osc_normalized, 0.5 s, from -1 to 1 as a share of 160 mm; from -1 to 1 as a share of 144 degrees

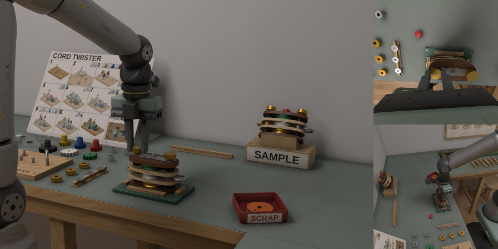R 401 -80 105, 0 0 -100, 15 -99 0, 25. Camera -512 -650 435, 87 42 -25, 44 -90 1

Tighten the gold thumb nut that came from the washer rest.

[0.000, 0.000, 0.003, 0.000, 0.000, -0.003, 0.27]
